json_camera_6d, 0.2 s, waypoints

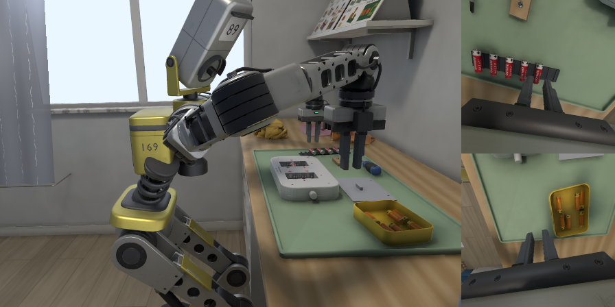R 252 20 725, 2 96 27, 99 -6 14, 17. L 320 -56 1345, 2 96 27, -99 5 -9, 20. Base. Camera 383, -2 -96 -27
{"right": {"position": [0.252, 0.020, 0.725], "rotation": [-0.152, -0.263, 0.953, 0.988, -0.061, 0.141], "gripper": 0.017}, "left": {"position": [0.320, -0.056, 1.345], "rotation": [0.099, 0.268, -0.958, -0.995, 0.048, -0.090], "gripper": 0.020}, "base": [0.000, 0.000, 0.000]}

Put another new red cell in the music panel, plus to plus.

{"right": {"position": [0.252, 0.020, 0.725], "rotation": [-0.152, -0.263, 0.953, 0.988, -0.061, 0.141], "gripper": 0.017}, "left": {"position": [0.320, -0.040, 1.349], "rotation": [0.099, 0.268, -0.958, -0.995, 0.048, -0.090], "gripper": 0.020}, "base": [0.000, 0.000, 0.000]}
